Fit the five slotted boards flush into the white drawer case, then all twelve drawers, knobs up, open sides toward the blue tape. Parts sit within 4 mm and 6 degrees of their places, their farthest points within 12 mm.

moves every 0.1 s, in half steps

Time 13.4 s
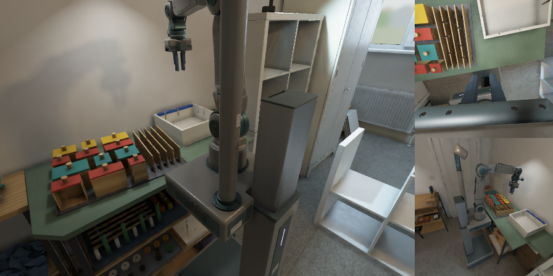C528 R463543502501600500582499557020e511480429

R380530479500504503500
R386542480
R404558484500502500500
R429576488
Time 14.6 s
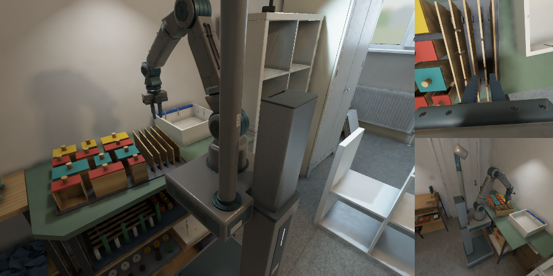C528 R434602496500600499584500555020e486489451

R500598500
R500576500
R503552500
R503536500
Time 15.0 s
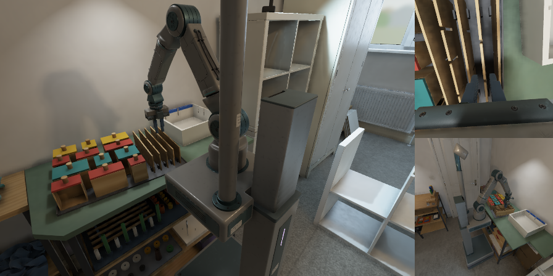C528 R434619496500600499584500555020e478495459

R500518500
hold
hold
hold
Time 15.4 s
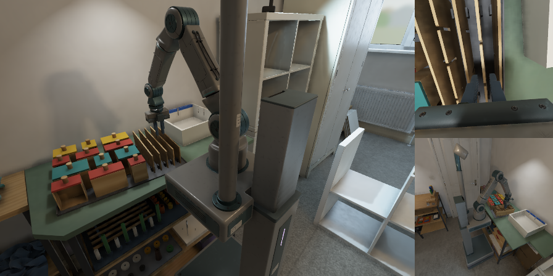C528 R434622496500600500584500555020e477496460

hold
R500512503
R499526506501498502500
R499542506
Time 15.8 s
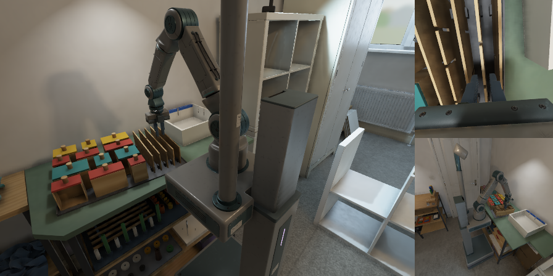C528 R434624497499600500583501555020e476498461

R500552503
R500554500
R500550500
R500536500
